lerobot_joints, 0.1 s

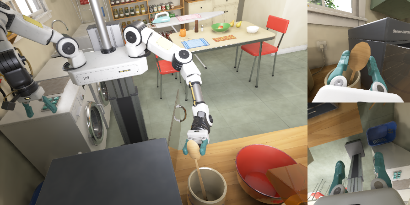R joints 62 42 74 107 135 -67 -152, 454 -210 371, 0 0 -100, 0 -100 0, 72. L joints 60 113 68 57 48 50 14, 645 298 235, 85 -47 23, -42 -87 -25, 40. Torso joints 922. Camera 1008 181 743, -79 2 -61, 13 98 -13
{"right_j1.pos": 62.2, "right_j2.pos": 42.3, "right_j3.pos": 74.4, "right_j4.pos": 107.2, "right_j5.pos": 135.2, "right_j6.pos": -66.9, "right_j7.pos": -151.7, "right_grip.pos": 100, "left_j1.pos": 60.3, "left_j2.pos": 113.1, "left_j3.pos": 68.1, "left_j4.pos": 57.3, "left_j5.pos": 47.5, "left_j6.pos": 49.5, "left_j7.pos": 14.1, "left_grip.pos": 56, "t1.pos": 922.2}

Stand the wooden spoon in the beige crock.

{"right_j1.pos": 62.2, "right_j2.pos": 42.3, "right_j3.pos": 74.4, "right_j4.pos": 107.2, "right_j5.pos": 135.2, "right_j6.pos": -66.9, "right_j7.pos": -151.7, "right_grip.pos": 100, "left_j1.pos": 60.0, "left_j2.pos": 113.6, "left_j3.pos": 68.0, "left_j4.pos": 56.5, "left_j5.pos": 47.5, "left_j6.pos": 49.9, "left_j7.pos": 13.9, "left_grip.pos": 43, "t1.pos": 922.2}
